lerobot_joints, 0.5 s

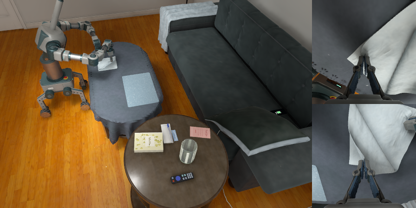R joints 109 21 -88 85 79 -86 -125, 620 -53 78, 1 1 -100, -16 99 1, 2. L joints 100 30 -91 109 69 -85 -54, 503 68 19, 0 -1 -100, 71 -70 0, 2. Torso joints 27. Base. Camera 591 -1987 1521, 18 63 -75, 97 -26 1
{"right_j1.pos": 109.2, "right_j2.pos": 21.2, "right_j3.pos": -87.6, "right_j4.pos": 85.4, "right_j5.pos": 79.1, "right_j6.pos": -86.4, "right_j7.pos": -125.0, "right_grip.pos": 2, "left_j1.pos": 100.3, "left_j2.pos": 29.5, "left_j3.pos": -90.8, "left_j4.pos": 109.1, "left_j5.pos": 69.3, "left_j6.pos": -85.3, "left_j7.pos": -53.9, "left_grip.pos": 2, "t1.pos": 26.7, "forward.pos": 0.0, "left.pos": 0.0, "turn_left.pos": 0.0}

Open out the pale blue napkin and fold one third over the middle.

{"right_j1.pos": 112.2, "right_j2.pos": 28.6, "right_j3.pos": -81.0, "right_j4.pos": 93.3, "right_j5.pos": 81.1, "right_j6.pos": -88.7, "right_j7.pos": -103.5, "right_grip.pos": 0, "left_j1.pos": 106.9, "left_j2.pos": 35.9, "left_j3.pos": -83.4, "left_j4.pos": 114.7, "left_j5.pos": 74.6, "left_j6.pos": -87.5, "left_j7.pos": -47.0, "left_grip.pos": 0, "t1.pos": 27.6, "forward.pos": 0.1, "left.pos": 0.0, "turn_left.pos": 0.0}
